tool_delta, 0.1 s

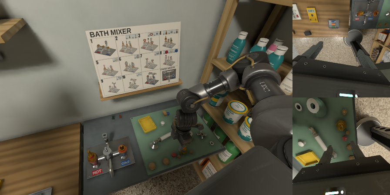R 164 657 353, 0 100 0, 32 0 -95, 56. L -401 237 104, 0 100 0, 100 0 7, 110. Base. Head -27 43. Camera 768, 0 69 73, 100 0 0

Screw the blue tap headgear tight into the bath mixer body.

R537507507500500492500 L500500500 B500500500 E501500
